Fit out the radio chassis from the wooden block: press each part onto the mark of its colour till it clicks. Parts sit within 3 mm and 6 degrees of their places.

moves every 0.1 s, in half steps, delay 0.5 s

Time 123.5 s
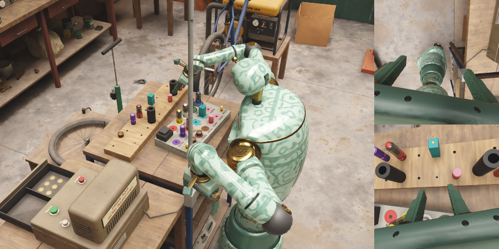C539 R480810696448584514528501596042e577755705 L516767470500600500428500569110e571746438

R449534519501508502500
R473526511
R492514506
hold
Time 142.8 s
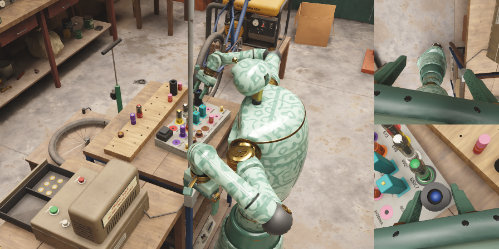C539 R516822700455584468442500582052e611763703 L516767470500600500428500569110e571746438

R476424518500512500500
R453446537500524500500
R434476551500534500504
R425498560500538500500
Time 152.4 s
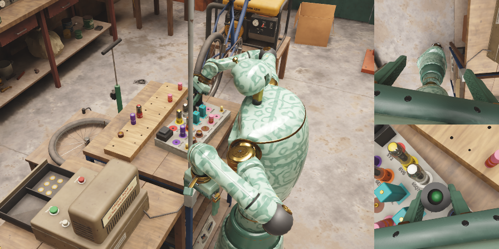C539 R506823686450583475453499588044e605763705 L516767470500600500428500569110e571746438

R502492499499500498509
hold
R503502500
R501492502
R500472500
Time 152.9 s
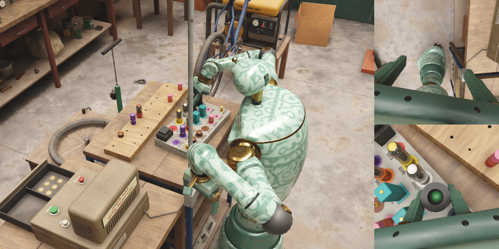C539 R506823686451583475453499589045e605762705 L516767470500600500428500569110e571746438

R497446502
R492428506500504500500
R474440522499514498500
R449472542499526498500
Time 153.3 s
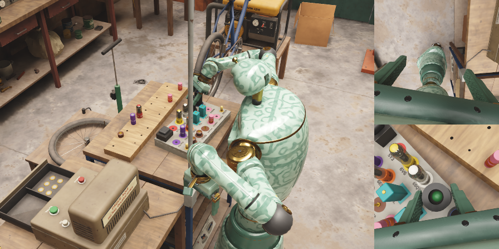C539 R506821686451583474453500589053e605762705 L516767470500600500428500569110e571746438

R433502557500532500485
R426518562500534500500
R428526563500536500500e437496503
R428532563503538500500e434496500
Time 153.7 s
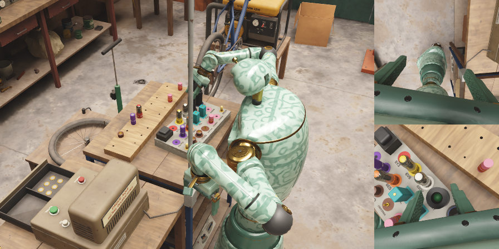C539 R504809688450584476457500590053e604761705 L516767470500600500428500569110e571746438

R432540560503536500500
R440550554501532502500
R455550540501524502500
R477546523
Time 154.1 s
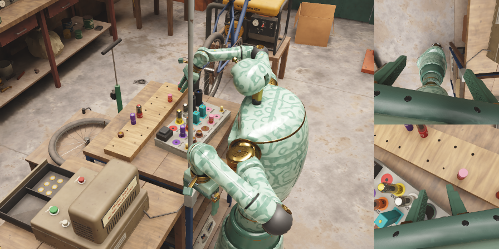C539 R491810698447584486477501597038e595761706 L516767470500600500428500569110e571746438

R493534508
R500516503
R501504502
hold
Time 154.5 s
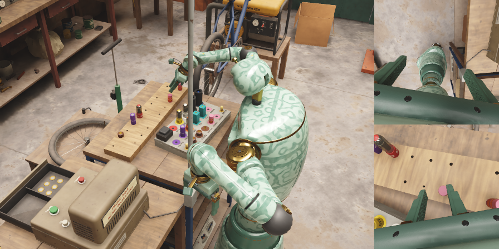C539 R477820710445584500502501600038e579762705 L516767470500600500428500569110e571746438

R500500500500502500500
hold
hold
hold
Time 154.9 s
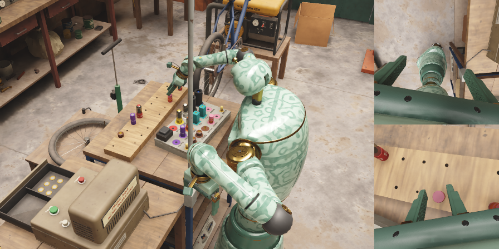C539 R476825711445584501503501600038e577763705 L516767470500600500428500569110e571746438

R502518499
R502536499
R502546499
R500542500
R502530499
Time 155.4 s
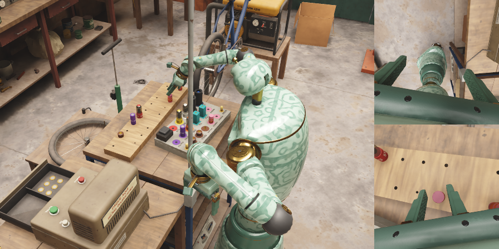C539 R475825711445584502504501600038e577763705 L516767470500600500428500569110e571746438

R500516500
hold
hold
hold
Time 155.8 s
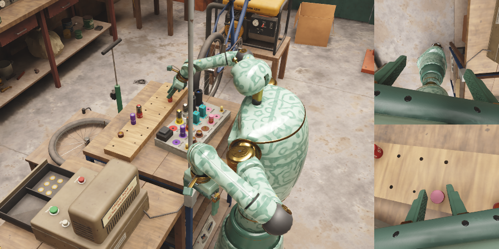C539 R476831711445584502504501600038e576766705 L516767470500600500428500569110e571746438

R502498499500500500463
hold
hold
hold
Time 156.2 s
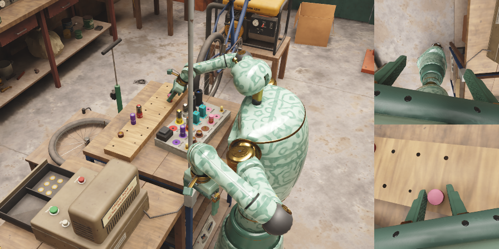C539 R476836711445584502504501600038e575767704 L516767470500600500428500569110e571746438

R500488500
R500466500
R502438499
R502414499
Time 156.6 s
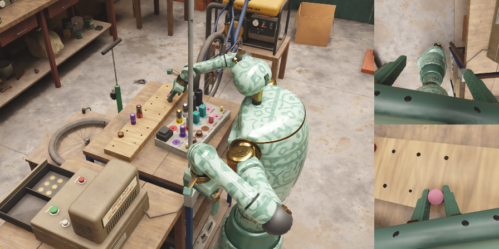C539 R476835711445584502504501600024e575767704 L516767470500600500428500569110e571746438

R512404493500498500500
R533410484
R558426473500496500500
R580446463499494498500
R594460458499492498500
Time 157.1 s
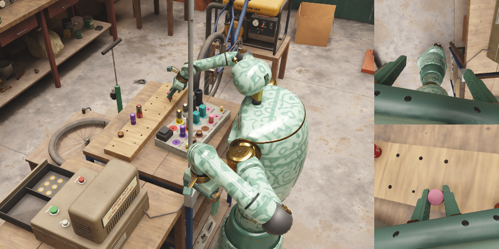C539 R476826711445584502504501600024e578764705 L516767470500600500428500569110e571746438

R600470456499492498500
R601476455499492498500
R603478453499492498500
R603482453499492498500e598516473
